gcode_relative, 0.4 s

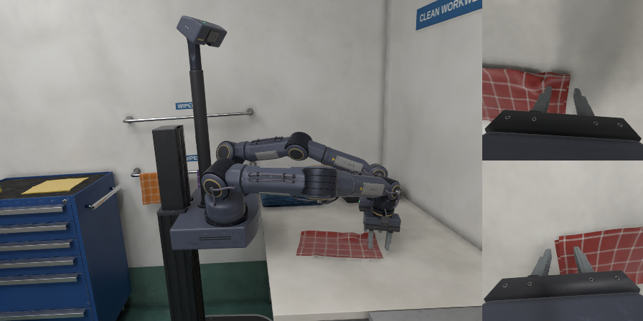R 598 -173 843, -5 10 -99, -98 18 6, 44. L 623 -41 845, -7 -7 -99, 98 -20 -5, 44. Base. Camera 199 -1237 1420, -6 97 -22, 100 5 -7

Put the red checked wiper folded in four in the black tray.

T1 G91 G1 X-0.7 Y1.1 Z-18.6 A0.1 B0.6 C0.0 S44.0
T2 G91 G1 X-0.1 Y0.3 Z-19.3 A0.2 B0.6 C0.0 S43.7
